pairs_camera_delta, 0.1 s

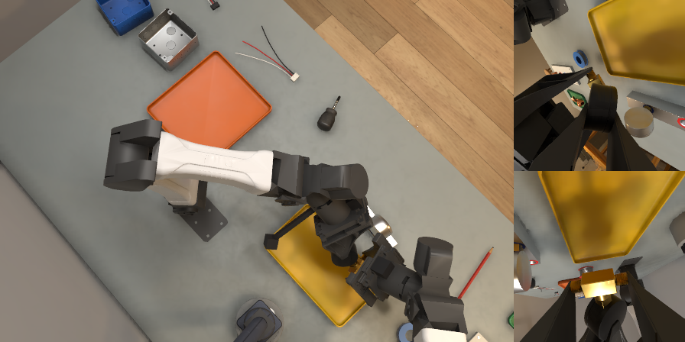R 202 193 1051, -62 -24 75, -58 78 -23, 59. L 161 150 1020, 58 62 53, -2 -64 77, 26. Camera 1970, 0 -22 -98

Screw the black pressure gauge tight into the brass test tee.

R: position x=+0 y=+1 z=+0 rotation rx=-0.4 ry=+0.0 rz=+0.2 grip=-10 | L: position x=+1 y=+1 z=+0 rotation rx=+14.6 ry=+15.4 rz=+13.5 grip=-10
